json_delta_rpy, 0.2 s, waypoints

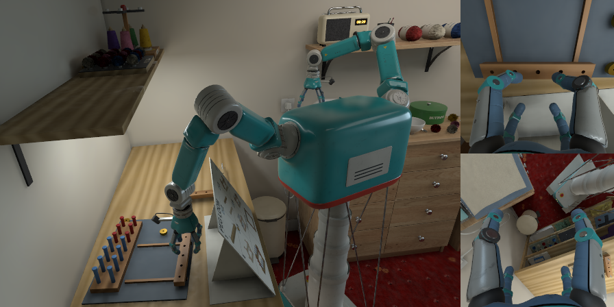R 429 -198 310, 0 0 -100, 0 100 0, 126, tips 0 -73 123, 72 0 123, 0 72 123, -72 0 123. L 22 603 79, 1 0 -100, 94 35 1, 64, tips 0 39 123, 39 0 123, 0 -39 123, -39 0 123. Base. Camera -775 791 792, 82 -37 -44, -43 -90 -5

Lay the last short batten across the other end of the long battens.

{"right": {"position": {"x": 0.5, "y": 0.0, "z": -0.4}, "rotation": {"roll": 0.0, "pitch": -0.2, "yaw": -0.1}}, "left": {"position": {"x": 4.3, "y": 9.0, "z": -20.0}, "rotation": {"roll": 0.0, "pitch": 0.1, "yaw": -0.1}, "thumb": {"thumb_x": 0.0, "thumb_y": 0.5, "thumb_z": 0.0}, "index": {"index_x": 0.2, "index_y": 0.0, "index_z": 0.0}, "middle": {"middle_x": 0.0, "middle_y": -0.6, "middle_z": 0.0}, "ring": {"ring_x": 0.2, "ring_y": 0.0, "ring_z": 0.0}}}
